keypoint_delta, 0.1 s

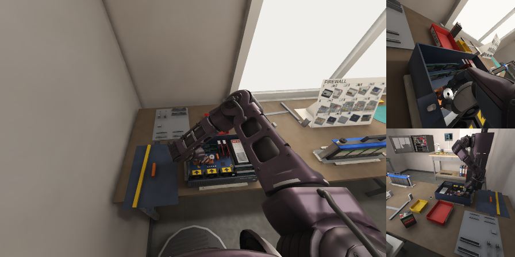R 13 598 335, 0 100 0, 78 0 63, 17, tips 13 24 104, 20 55 105, 5 52 105, -9 36 47, -18 35 42. Base. Head -12 48. Camera 656, 0 74 67, 100 0 0

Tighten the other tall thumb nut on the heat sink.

R499499502511501510488501492t501504499i499498500m500497499r500500500l500499500 B500500500
